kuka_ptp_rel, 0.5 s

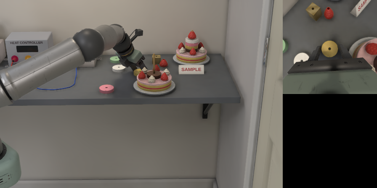R joints 24 69 66 74 89 -52 56, 795 87 18, 56 -2 -83, -2 -100 0, 64. Torso joints 410. Camera -398 -1152 733, 63 65 -43, 72 -70 -1

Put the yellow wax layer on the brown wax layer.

GRIP(59.7)
